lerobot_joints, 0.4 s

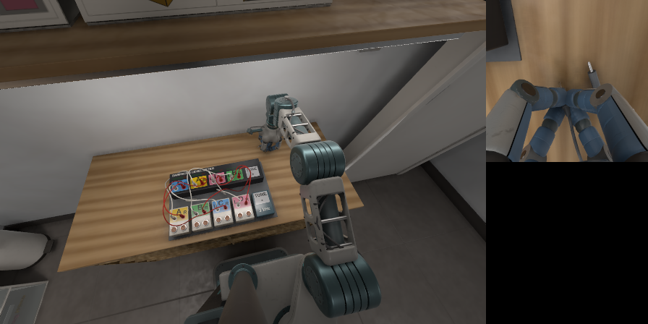R joints -57 -31 58 52 0 70 45, 170 660 37, 0 0 -100, 73 68 -1, 5, tips 0 -11 155, 8 0 157, 0 13 158, -14 0 159. Torso joints 521. Base. Head 78 60. Camera -47 228 697, 10 49 -87, 98 -21 0
{"j1.pos": -56.8, "j2.pos": -30.8, "j3.pos": 57.8, "j4.pos": 52.4, "j5.pos": -0.5, "j6.pos": 70.2, "j7.pos": 45.3, "grip.pos": 3, "thumb_x.pos": 0.0, "thumb_y.pos": -11.5, "thumb_z.pos": 155.4, "index_x.pos": 8.2, "index_y.pos": 0.0, "index_z.pos": 156.9, "middle_x.pos": 0.0, "middle_y.pos": 12.7, "middle_z.pos": 157.8, "ring_x.pos": -14.5, "ring_y.pos": 0.0, "ring_z.pos": 159.1, "t1.pos": 521.4, "forward.pos": 0.0, "left.pos": 0.0, "turn_left.pos": 0.0, "pan.pos": 78.1, "tilt.pos": 60.0}

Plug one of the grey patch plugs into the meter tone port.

{"j1.pos": -56.9, "j2.pos": -30.8, "j3.pos": 57.5, "j4.pos": 52.3, "j5.pos": -0.2, "j6.pos": 70.4, "j7.pos": 45.1, "grip.pos": 0, "thumb_x.pos": 0.0, "thumb_y.pos": 16.1, "thumb_z.pos": 135.8, "index_x.pos": -33.4, "index_y.pos": 0.0, "index_z.pos": 118.9, "middle_x.pos": 0.0, "middle_y.pos": -31.3, "middle_z.pos": 119.8, "ring_x.pos": 33.0, "ring_y.pos": 0.0, "ring_z.pos": 118.2, "t1.pos": 521.2, "forward.pos": 0.0, "left.pos": 0.0, "turn_left.pos": 0.0, "pan.pos": 78.0, "tilt.pos": 60.0}
